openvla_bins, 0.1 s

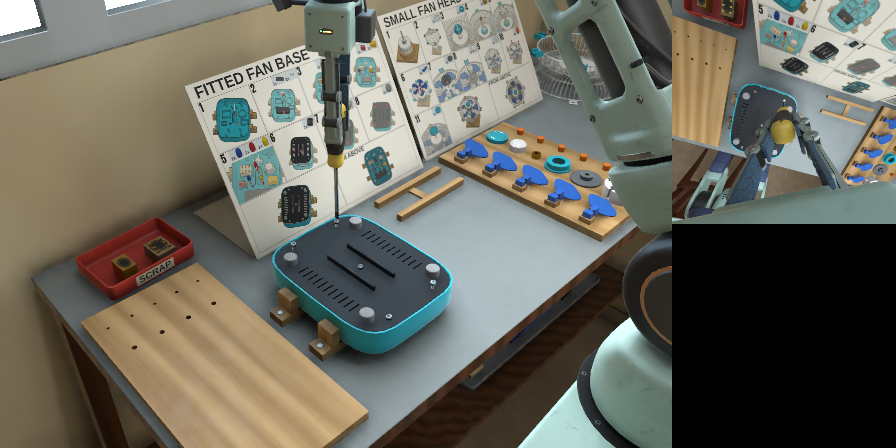R 2 -147 944, 1 81 59, 25 -58 78, 31. Base. Camera 1469, -1 -81 -59

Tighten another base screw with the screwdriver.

128 127 128 127 93 102 41 128 128 128
